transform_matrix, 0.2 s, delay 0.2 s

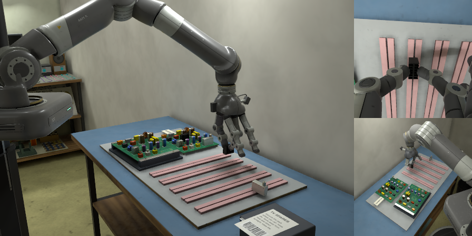R 680 179 887, 2 -3 -100, 56 -83 3, 12, tips 0 -18 175, 30 105 171, 0 18 177, -30 106 171. Base. Camera 580 -985 1301, -6 96 -27, 100 5 -3
matrix: 0.830 0.558 0.024 0.680 0.558 -0.829 -0.026 0.179 0.005 0.035 -0.999 0.887; gripper: 0.012; thumb: 0.000 -0.018 0.175; index: 0.030 0.105 0.171; middle: 0.000 0.018 0.177; ring: -0.030 0.106 0.171
base: 0.000 0.000 0.000

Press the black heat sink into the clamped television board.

matrix: 0.821 0.571 0.025 0.606 0.571 -0.820 -0.038 0.200 -0.001 0.045 -0.999 0.927; gripper: 0.000; thumb: 0.000 0.004 0.164; index: 0.030 0.097 0.176; middle: 0.000 -0.017 0.159; ring: -0.030 0.096 0.176
